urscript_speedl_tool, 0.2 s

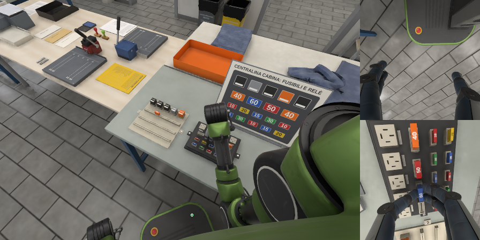R 148 708 383, -6 99 -11, -48 -13 -87, 4, tips 0 -10 145, 12 11 147, -12 11 146. L -272 936 -67, -4 100 3, 24 4 -97, 126, tips 0 75 145, 12 -74 147, -12 -74 147. Base. Head -21 56. Camera 1566, 0 83 56, 100 0 0

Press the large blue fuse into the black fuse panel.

speedl(in_tool([-0.001, 0.000, -0.024, 0.00, 0.00, 0.00]), a=5) # right
rq_move(239) # right
set_thumb([0.000, -0.025, 0.004]) # right
set_index([0.000, 0.025, 0.005]) # right
set_middle([0.000, 0.024, 0.004]) # right
speedl(in_tool([0.000, 0.000, 0.000, 0.00, 0.00, 0.00]), a=5) # left
rq_move(0) # left
set_thumb([0.000, 0.000, 0.000]) # left
set_index([0.000, 0.000, 0.000]) # left
set_middle([0.000, 0.000, 0.000]) # left
set_base([0.000, 0.000, 0.00])
set_head([0.00, 0.00])
